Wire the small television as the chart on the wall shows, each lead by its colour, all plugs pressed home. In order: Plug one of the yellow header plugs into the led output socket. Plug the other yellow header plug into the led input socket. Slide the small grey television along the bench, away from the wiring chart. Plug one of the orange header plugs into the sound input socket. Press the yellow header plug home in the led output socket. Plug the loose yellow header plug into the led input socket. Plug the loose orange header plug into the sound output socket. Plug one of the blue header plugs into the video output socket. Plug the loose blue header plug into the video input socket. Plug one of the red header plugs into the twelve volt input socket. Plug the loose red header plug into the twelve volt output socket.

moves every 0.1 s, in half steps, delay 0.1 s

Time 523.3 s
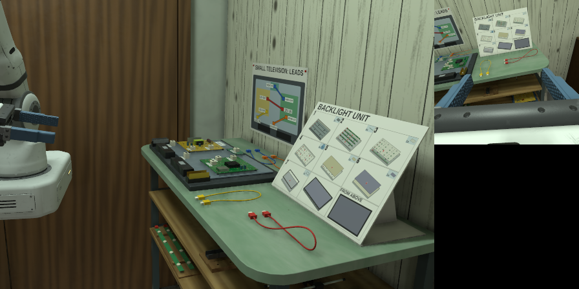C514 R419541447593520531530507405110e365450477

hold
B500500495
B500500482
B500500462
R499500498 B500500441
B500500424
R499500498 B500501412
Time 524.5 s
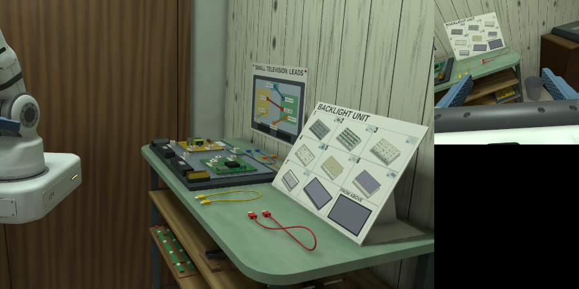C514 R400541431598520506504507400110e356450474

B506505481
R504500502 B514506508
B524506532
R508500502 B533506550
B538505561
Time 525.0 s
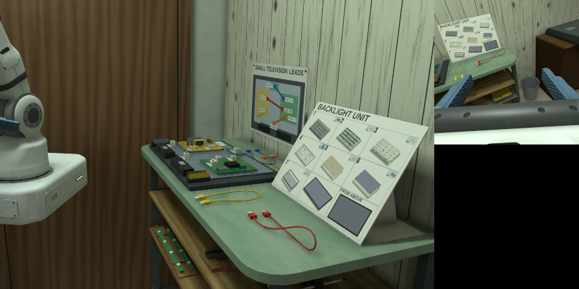C514 R408541431598520506505507400110e366450474

B538504569
R501500502 B533503568
B525503560
B516504538
hold
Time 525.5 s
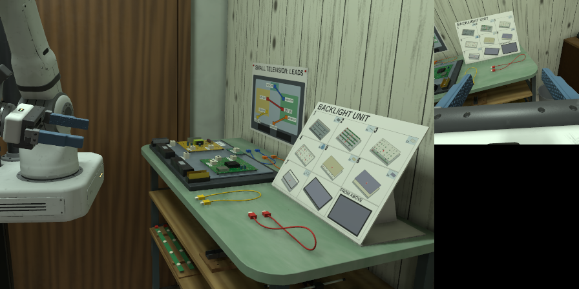C514 R440541442595520525524507403110e389450476

hold
R493500497
hold
hold
hold
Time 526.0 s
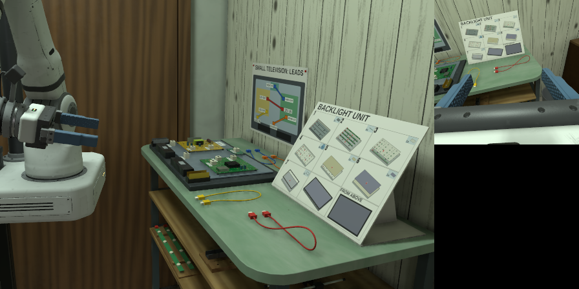C514 R441541443594520526525507403110e389450475

hold
hold
R506502513504496502460 B500500500
R515504529507490507460
R528512548513480515460
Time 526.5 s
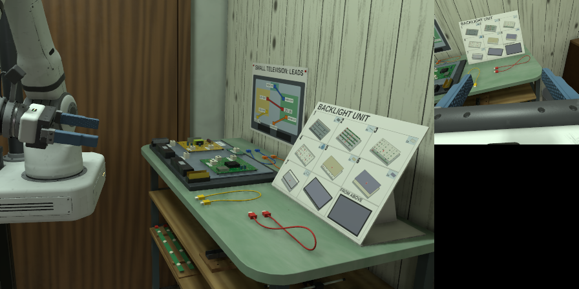C514 R442541444594520528527509404110e390450476

R535520558516472528460
R541526564519466538460
R542526566516462545460
R541528564511460551460
R539528561506462554460
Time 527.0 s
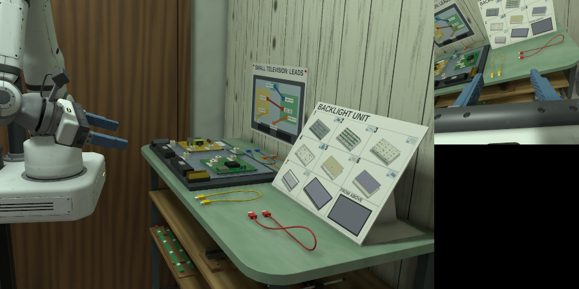C514 R450546458577537552543530415070e396449480

R539528558498466557500
R537528557492468556500
R536530556485470556500
R537530554478474556500
R540532555468478553500
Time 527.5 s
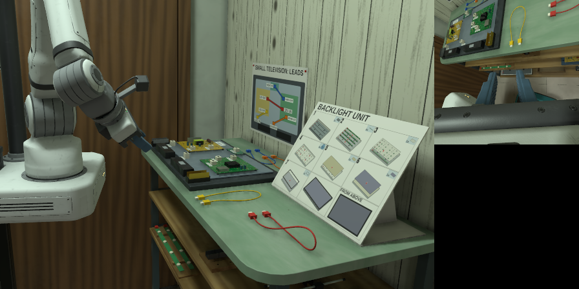C514 R461554474528569567546552428030e408448488

R542532558463480549500
R542536561457484544500
R546540563453488537500
R548544567448490531500
R552548569445492523500
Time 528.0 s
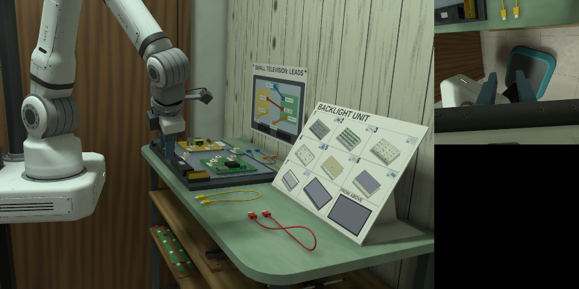C514 R472564489487591539538541417030e419448498

R555556574446494513500
R555560576450496505500
R551564574458498499500
R547564565469498497500
R537560550480498499500
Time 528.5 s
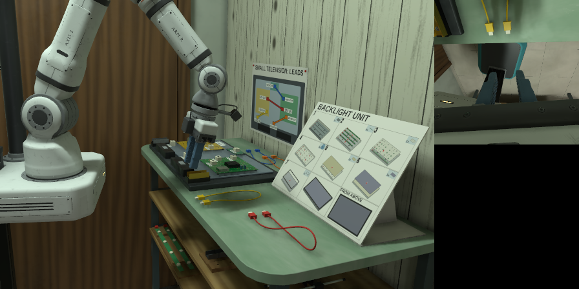C514 R486578508478597497540506408030e437455511

R526552535488496501500
R514538520495498503500
R506524508499498503500
R501512502
hold
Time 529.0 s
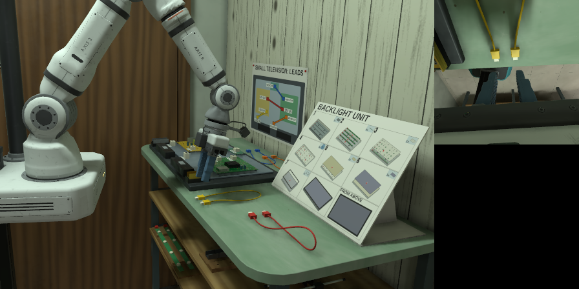C514 R491589515476597489542500409030e446460516

hold
hold
R505508497496500505500
R510518493495500511500
R517530489492500517500
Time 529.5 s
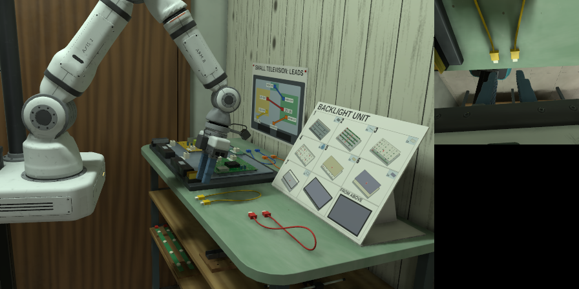C514 R492591514473596487542500409030e450462516

R517538486490500521500
R513542487487500521500
R509540492487500521500
R503532493491500516500
R499526496494500509500
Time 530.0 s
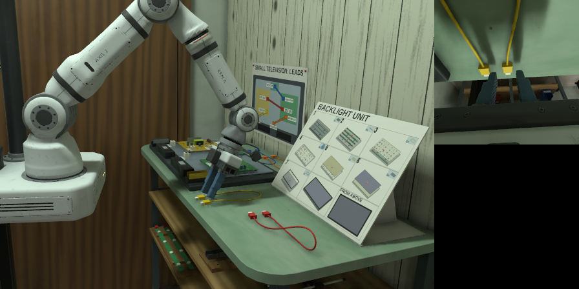C514 R495600511457588479542499409030e464475518

R498518497
R499512498500500500500
R500506500
hold
hold
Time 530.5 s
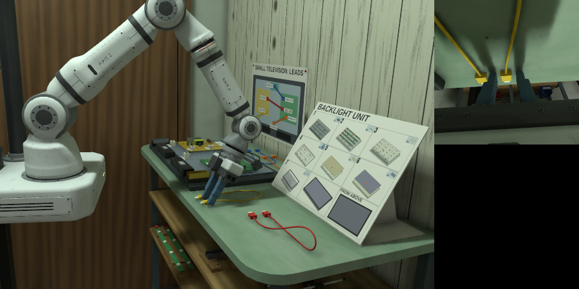C514 R495603511456587479542499409030e466477518

hold
hold
R500500500500500500470
hold
hold
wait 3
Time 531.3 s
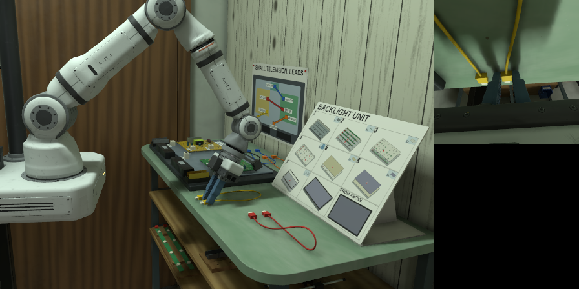C514 R495603511456587479542499409017e466477518

R498490501
R501476504499498496500
R505456518502496489500
R513436537505494482500
R520422557511494473500
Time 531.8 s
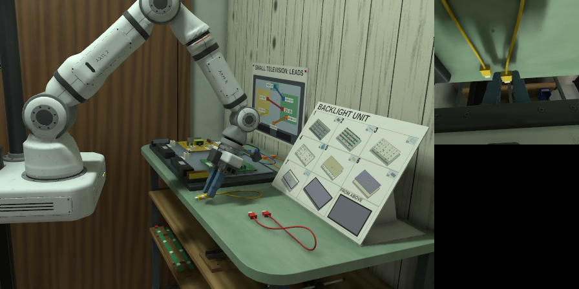C514 R496595515463590479544497410017e459471519

R525418575517494464500
R527422586523496460500
R528428595527500458500
R528434597530502455500
R528438602533502456500
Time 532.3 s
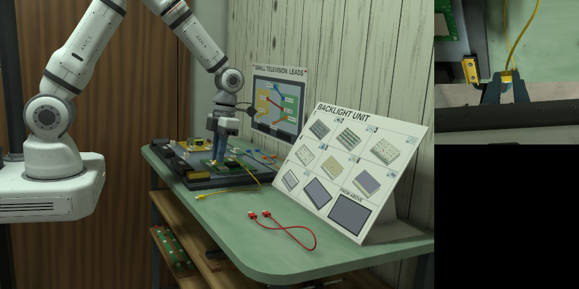C514 R503576536497600496545498411017e437456522

R527442603533504456500
R528444605533506456500
R526448608534506457500
R523450612532506459500
R523452615531506460500
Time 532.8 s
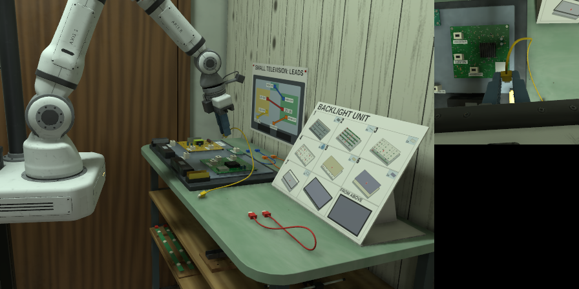C514 R509562563534591523542507410017e423450523

R521456619529508461500
R517458621530508462500
R513462622527508465500
R509468622525510466500
R504470626522510468500
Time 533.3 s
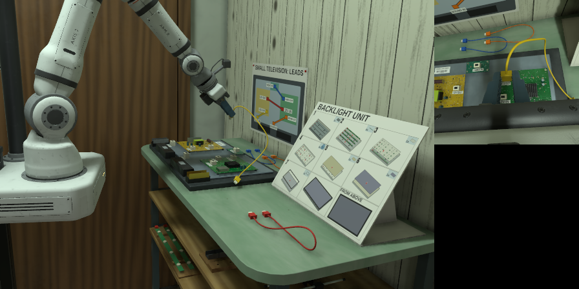C514 R513552593562569538539515409017e420450530

R498478628519510470500
R492484627517510472500
R481498624514510474500
R469510621513510477500
R451528609508508480500
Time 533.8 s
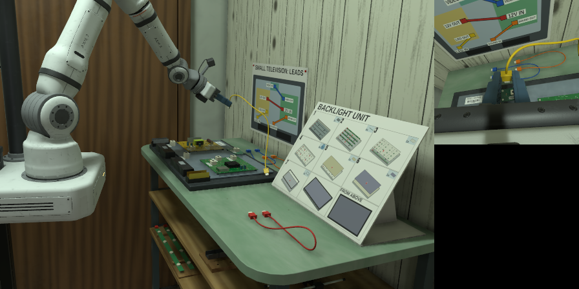C514 R510549624579547539535519408017e422457549

R434546588501506484500
R421564559495504489500
R413576528488504493500
R414580498483502497500
R422578478481496504500
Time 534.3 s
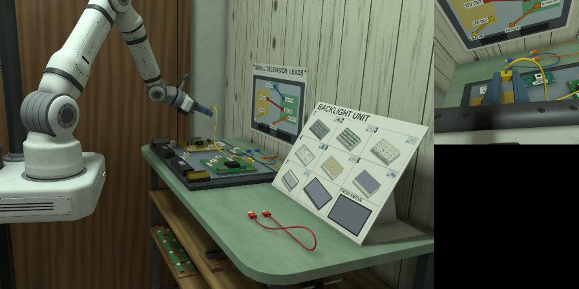C514 R491565637585541534532511406017e418466568

R436568466482494505500
R449554465483494507500
R462538473487496506500
R476524480492496506500
R489514488
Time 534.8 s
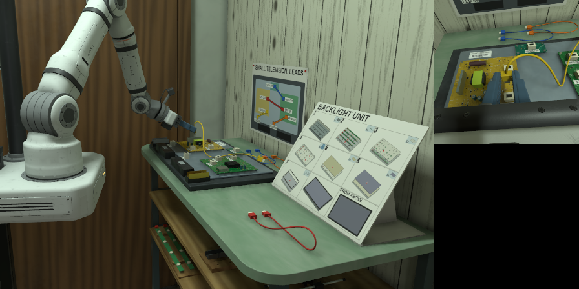C514 R479578630581549532536500407017e415467571

hold
hold
hold
hold
hold
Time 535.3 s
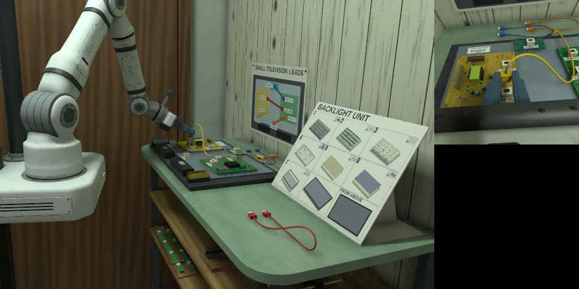C514 R478579630581550532537500407017e415467571

hold
hold
hold
hold
hold
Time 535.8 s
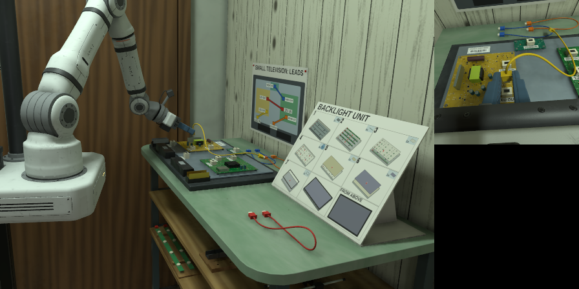C514 R478579630581550532537500407017e415467571

hold
hold
hold
hold
hold
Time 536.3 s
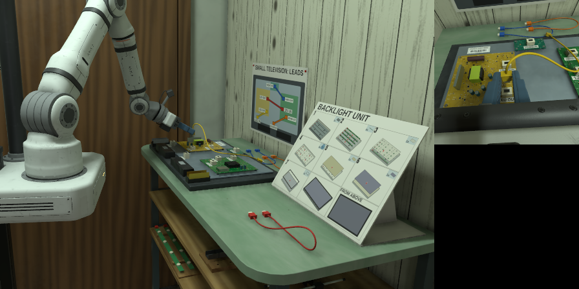C514 R478579630581550532537500407017e415467571

hold
R498510501
R498518501
R499524503498500501500
R499522503499500503500
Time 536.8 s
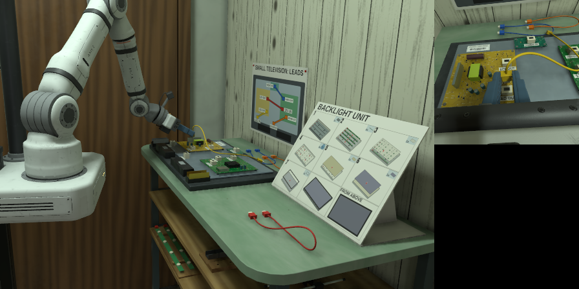C514 R478582630581550532537500407017e416469573

R498522501
R498520501499502503500
R499518503
R499516503
R498516501
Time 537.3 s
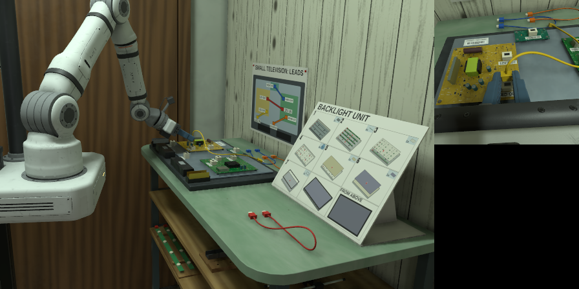C514 R478587631580552531536500407017e417472576

R498512501501500502500
R500508500
R500508500
R500512500
R500514500
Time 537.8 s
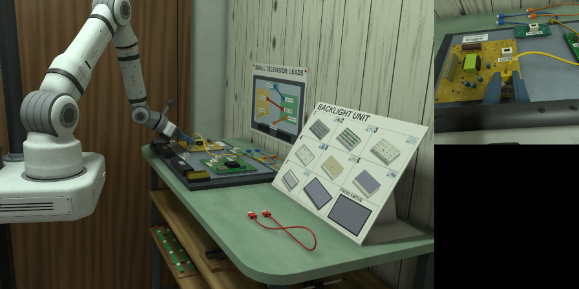C514 R478589631580551531536501407017e417474577

R500518500
R501524502
R501528502
R501526502
hold
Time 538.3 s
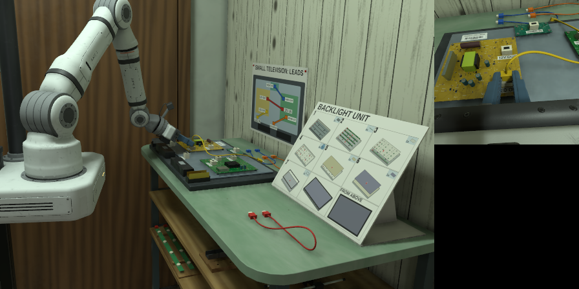C514 R478591631581550532536502407017e418476579

hold
R500514500
R500506500
R500500500
R500496500
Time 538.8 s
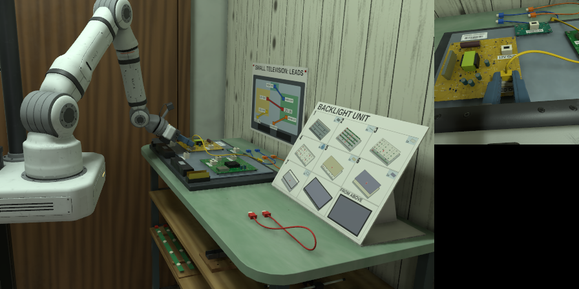C514 R478591631580551531536501407017e418476579

hold
hold
R500502500
R500508500
R500514500
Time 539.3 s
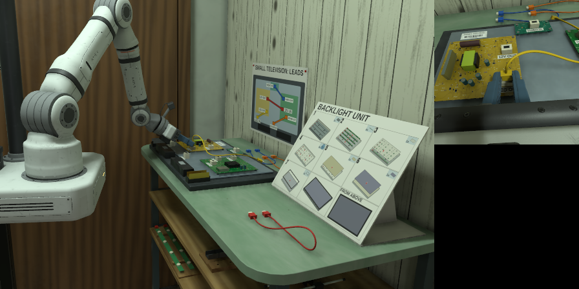C514 R478591631580552531536501407017e418475579

R500518500
R500514500
R500510500
R500508500
hold
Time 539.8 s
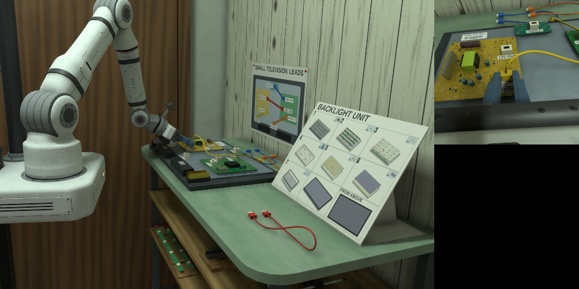C514 R478591631580551531536501407017e418476579

hold
R500500500500500500500
hold
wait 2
R500500500500500500511
hold
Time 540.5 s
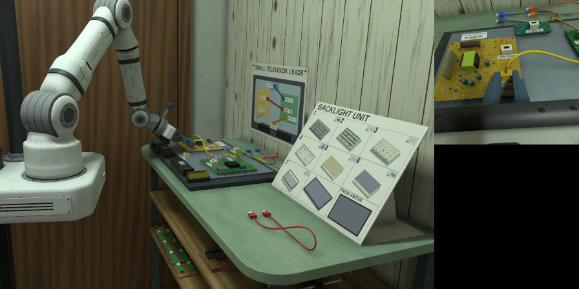C514 R478591631580551531536501407017e418476579

hold
hold
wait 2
R497498499
R487492495
R475480488
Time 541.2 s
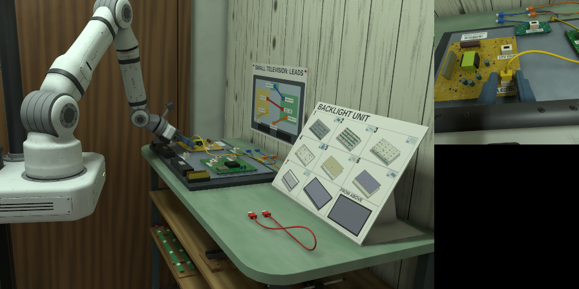C514 R478591631580551531536501407028e417476579

R463464482502500499500
R477454477497496499503
R522448475488488503500
R565452478476476507500
R580464479465464509500
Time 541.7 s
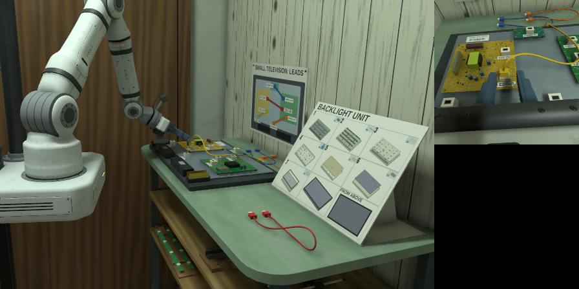C514 R476581626578553533541497409031e416465567

R572476485461454510500
R564484488460448508500
R563488489460444505500
R558492489461442503500
R554494490464442500500
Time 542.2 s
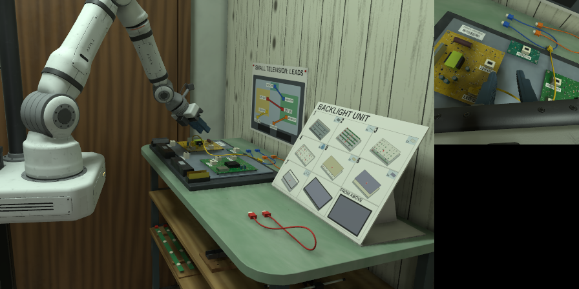C514 R492576622560569540572475435031e424460555

R550494492466440499500
R550496492467438498500
R549498493467436498500
R547498494469436497500
R545500496471436496500
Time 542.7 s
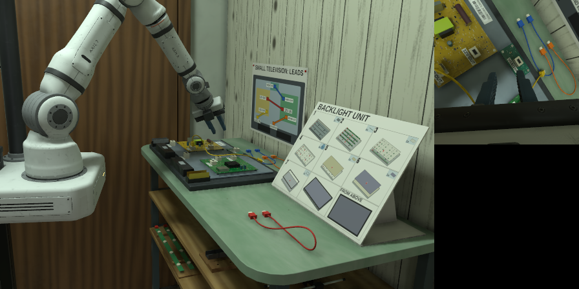C514 R506575620536583543592462496031e436463549

R545500496473436496500
R545502496475436495500
R545502496475434495500
R544504497475434495500
R544506497475434495500
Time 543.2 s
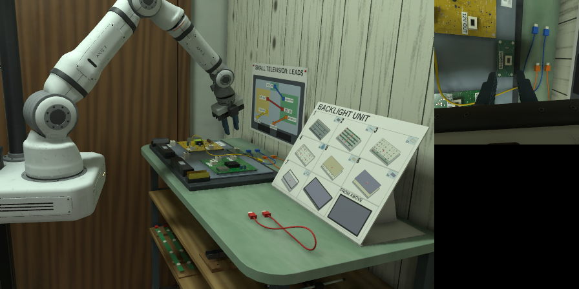C514 R518575618516592537575464555031e447471551

R547506497475434495500
R548508496476434497500
R548510496476434497500
R548514496476436497500
R551516497477436499500
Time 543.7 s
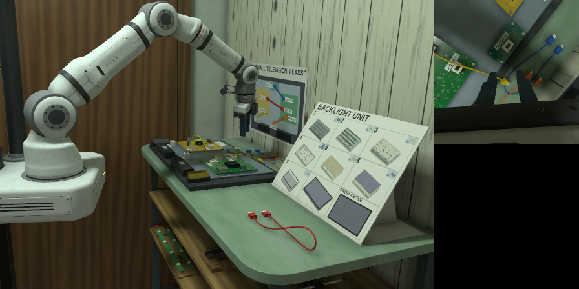C514 R530577617502598521530479593031e459486557

R553520496477438499500
R554526494477442499500
R550530495482452498500
R543534495487466499500
R535534495492480498500
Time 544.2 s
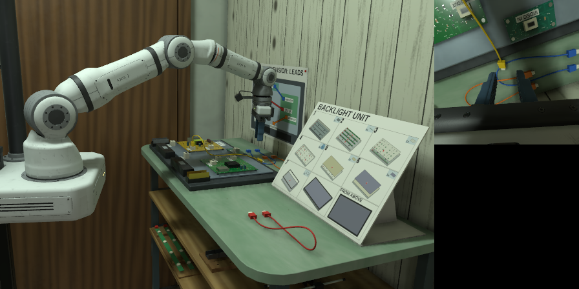C514 R543583616497600502482498598031e469511564

R521530498496490498500
R509520499
R502508499
hold
hold
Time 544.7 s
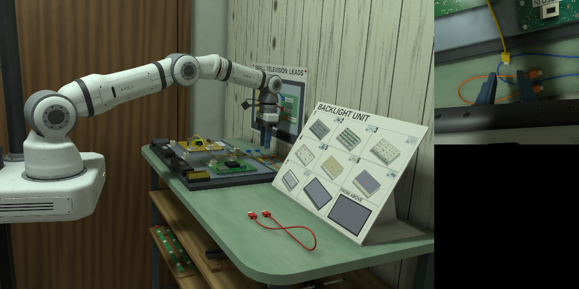C514 R547589615498600499475500597031e471517564

hold
hold
hold
R496506501502502492500
R489514498505502482500
R482520495507500468500
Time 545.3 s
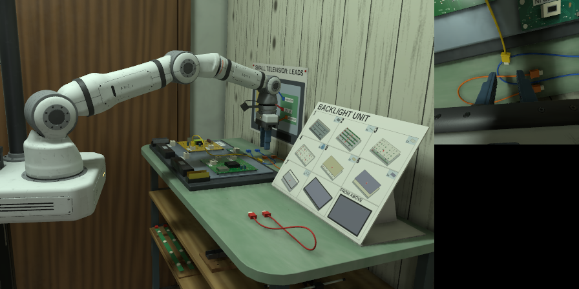C514 R546591615504600501476500597031e469510564

R481526494510500462500
R483528497511500459500
R489528498510502462500
R493524497509502470500
R497522499505500479500
